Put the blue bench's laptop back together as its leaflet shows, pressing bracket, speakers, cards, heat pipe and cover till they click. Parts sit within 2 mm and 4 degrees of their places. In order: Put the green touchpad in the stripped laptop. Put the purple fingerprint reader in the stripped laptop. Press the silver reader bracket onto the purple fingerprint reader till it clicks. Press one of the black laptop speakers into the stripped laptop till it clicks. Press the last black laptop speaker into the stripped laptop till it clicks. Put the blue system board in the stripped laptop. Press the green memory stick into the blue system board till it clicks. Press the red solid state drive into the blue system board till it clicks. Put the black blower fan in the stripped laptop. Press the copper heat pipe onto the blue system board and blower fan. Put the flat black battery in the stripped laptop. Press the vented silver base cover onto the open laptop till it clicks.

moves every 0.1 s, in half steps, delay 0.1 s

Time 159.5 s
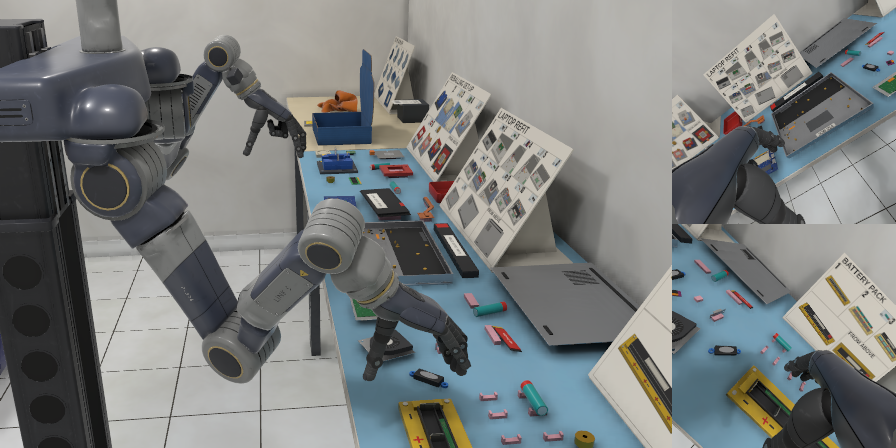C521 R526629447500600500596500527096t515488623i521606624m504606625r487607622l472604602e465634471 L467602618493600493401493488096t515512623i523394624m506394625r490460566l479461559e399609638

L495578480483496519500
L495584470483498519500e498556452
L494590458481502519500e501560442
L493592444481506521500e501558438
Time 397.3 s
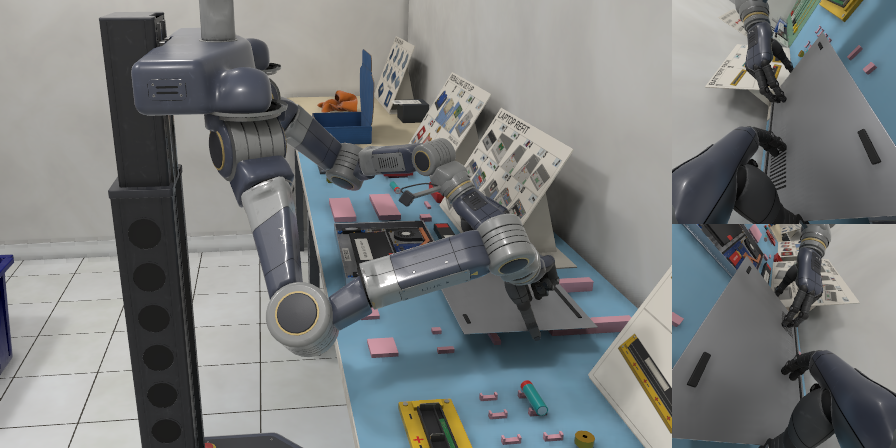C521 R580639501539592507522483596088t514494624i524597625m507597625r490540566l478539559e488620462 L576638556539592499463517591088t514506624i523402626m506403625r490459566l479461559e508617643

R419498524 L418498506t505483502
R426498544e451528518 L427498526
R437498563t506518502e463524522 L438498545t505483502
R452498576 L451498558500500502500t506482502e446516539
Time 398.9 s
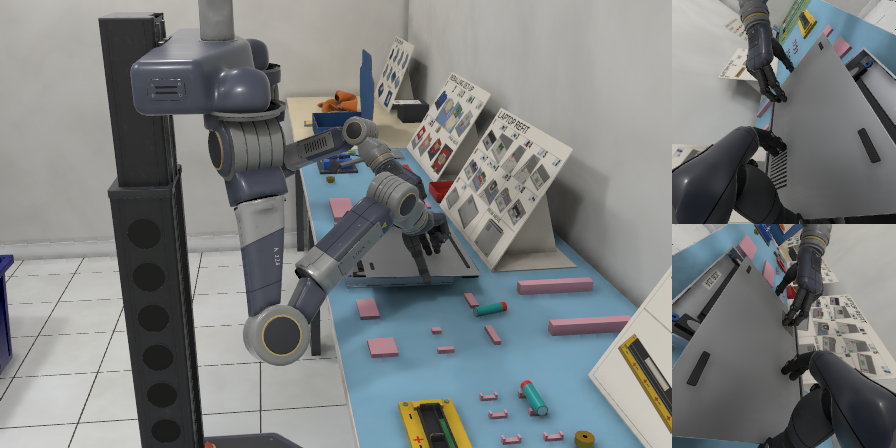C521 R545639557535593506523485596087t515495624i524597625m507597625r490540566l478539559e479637483 L541639613537593498463517591087t515505624i523402626m506403625r490459566l479461559e451627667

R468496586 L469498564t506480502
R468500580 L473500559
R471504569 L476502549498500502500t506479502
R480512547 L483512525
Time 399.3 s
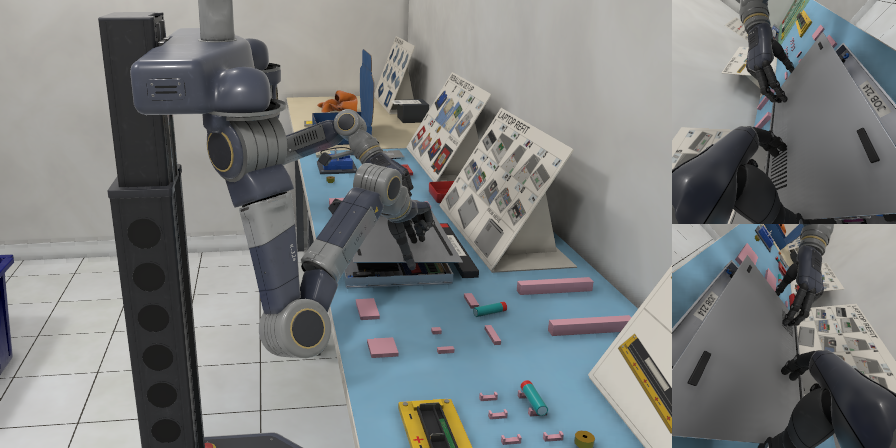C521 R540640572535593506523485596087t515496624i524597625m507597625r490540566l478539559e485638489 L535639628536593498462516591087t515505624i523402626m506403625r490459566l479461559e441625667

R487520523t506521502 L490522502
R492514510 L496514490
hold
Rt506521502
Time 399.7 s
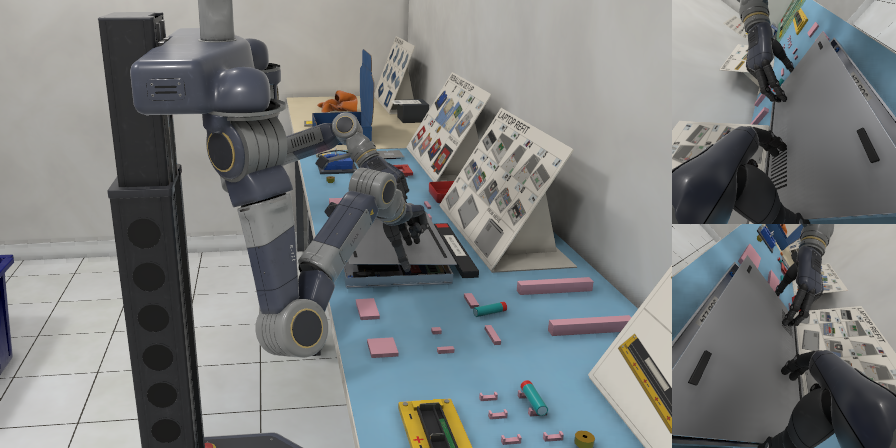C521 R539643575535593506523485596087t515496624i524597625m507597625r490540566l478539559e483639491 L534642631536593498462516591087t515504624i523402626m506403625r490459566l479461559e439626665

Lt506479502
hold
hold
hold
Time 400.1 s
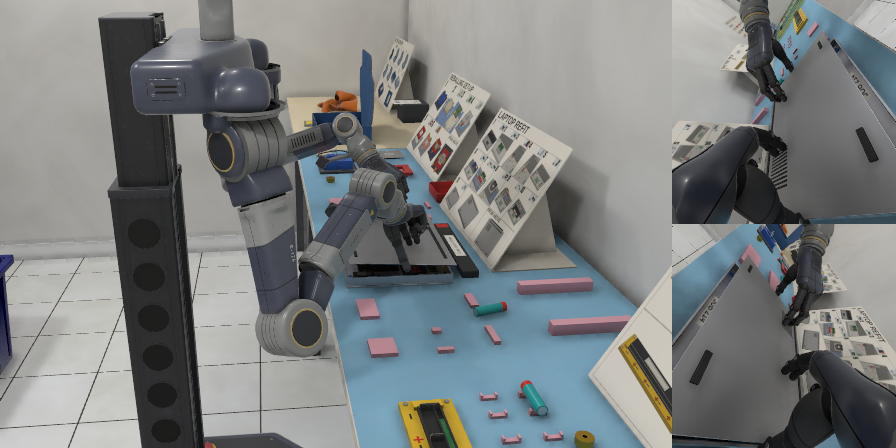C521 R539643575535593506523485596087t515496624i524597625m507597625r490540566l478539559e482639491 L535642631536593499462516591087t515504624i523402626m506403625r490459566l479461559e439626665

Rt506522502 Lt506479502
R494498508502500502500
Lt506478502
R488504505502500498500 L491502484
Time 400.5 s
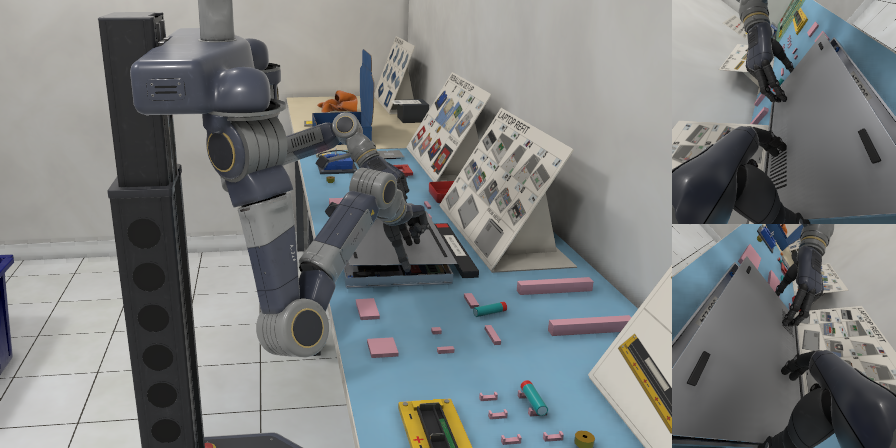C521 R539643575535594506523485596086t515496624i524597625m507597625r490540566l478539559e483639491 L535642631536593499462516591087t515504624i523402626m506403625r490459566l479461559e439626665

R482510503504500496500 L485508481498500496500
R482510503504500496500 L485510481498500494500
R486510505 L491510482
R490508508 L495508484498502498500
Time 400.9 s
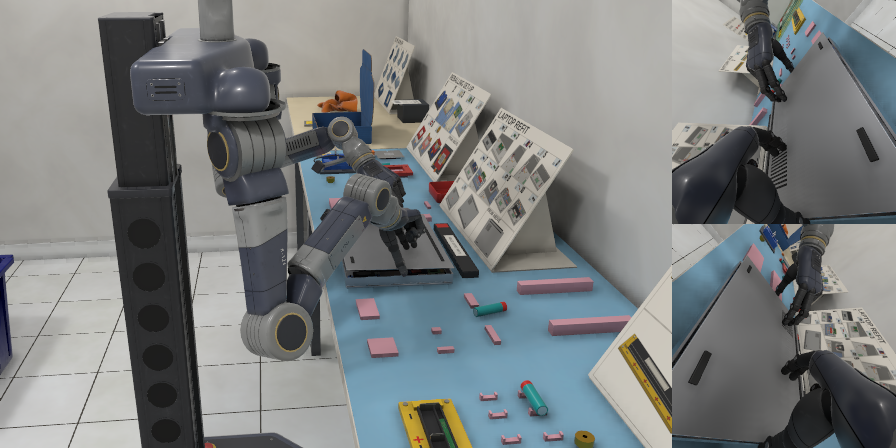C521 R537646574537593507522484596086t515496625i524597625m507597625r490540566l478539559e476641491 L532645630538592499463517591086t515503625i523402626m506403625r490459566l479461559e435627662

hold
Lt506479501
R492496508
Rt506521501
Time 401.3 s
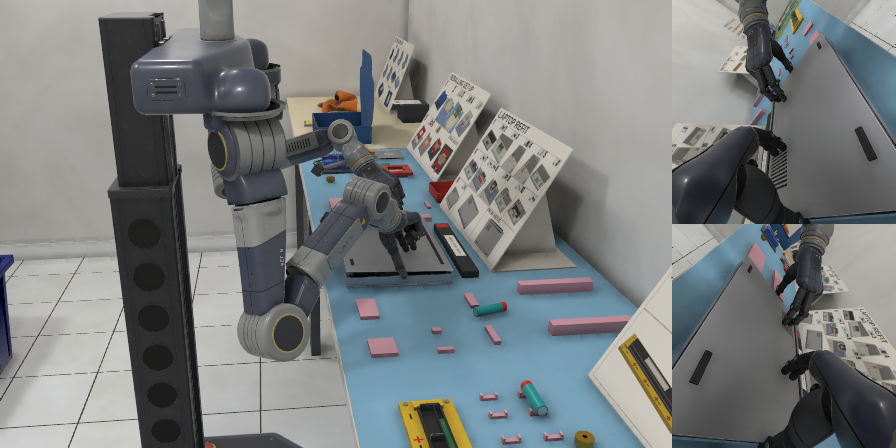C521 R537647574537593507522484596086t515496625i524597625m507597625r490540566l478539559e475641491 L533646630539592499463517591086t515503625i523402626m506403625r490459566l479461559e435628661

hold
Lt506480502
hold
hold
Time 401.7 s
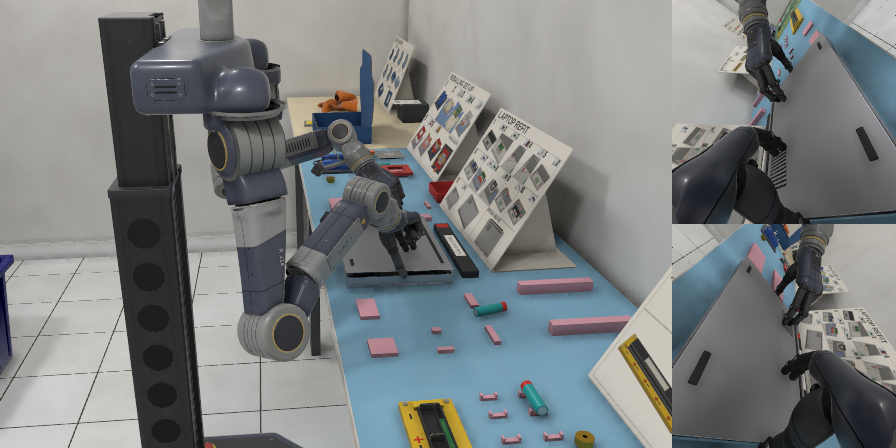C521 R537646574537593507522484596086t515497624i524597625m507597625r490540566l478539559e475641491 L532646630539592499463517591086t515504624i523402626m506403625r490459566l479461559e435628661

R492506508t506520502 L497504484
R492512508 L497510484
R492506508 L497506486
R492500508
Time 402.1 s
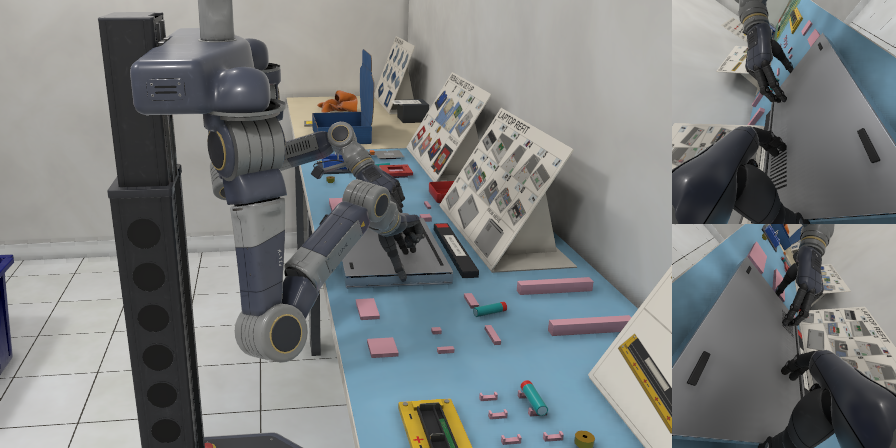C521 R537648574537593507522484596086t515496624i524597625m507597625r490540566l478539559e474641491 L532648630539592499463517591086t515504624i523402626m506403625r490459566l479461559e434628660

hold
Rt507520502
R494498506 L497498488
R496498496 L496498498t506480502
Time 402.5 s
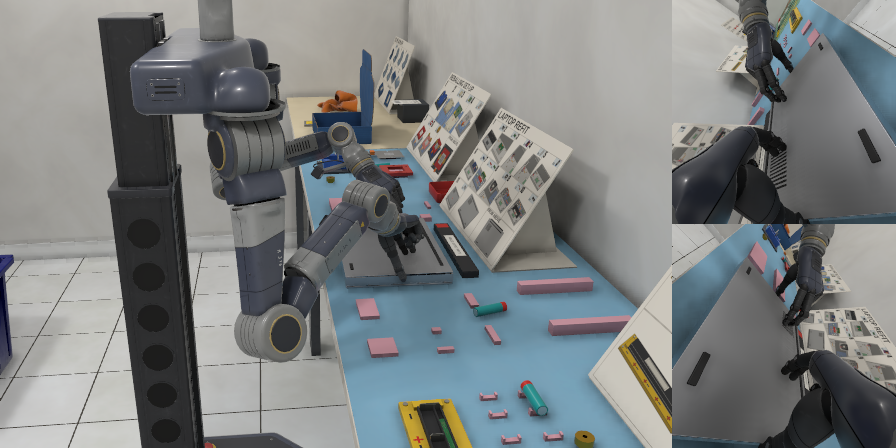C521 R537648574537593507522484596086t514496624i524597625m507597625r490540566l478539559e474641491 L532648630539592499463516591086t515504624i523402626m506403625r490459566l479461559e434628660

R495500486 L494498508
R497500480 L495500514
R499502480t505512500 L497504516t505487500e494492506
R499508488t504506500 L498508508t504493500e491482518
